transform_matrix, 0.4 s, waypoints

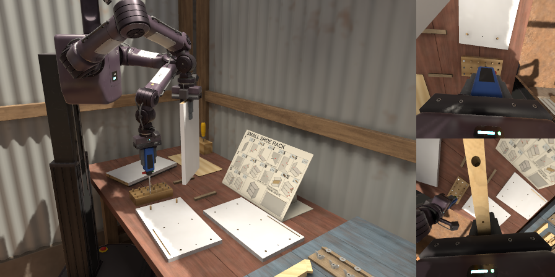R 445 -131 410, 1 0 -100, 96 -28 1, 16. L 270 -87 195, 0 0 -100, -85 -52 0, 42. Base. Camera 512 -1344 711, 1 95 -31, 100 -1 1
right matrix: 0.283 0.959 0.012 0.445 0.959 -0.283 -0.005 -0.131 -0.001 0.013 -1.000 0.410; gripper: 0.016
left matrix: 0.520 -0.854 0.004 0.270 -0.854 -0.520 -0.001 -0.087 0.003 -0.002 -1.000 0.195; gripper: 0.042
base: 0.000 0.000 0.000

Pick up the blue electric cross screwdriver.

right matrix: 0.275 0.961 0.006 0.445 0.961 -0.275 -0.001 -0.131 0.001 0.006 -1.000 0.412; gripper: 0.000
left matrix: 0.528 -0.849 0.001 0.271 -0.849 -0.528 -0.011 -0.086 0.010 0.005 -1.000 0.220; gripper: 0.032
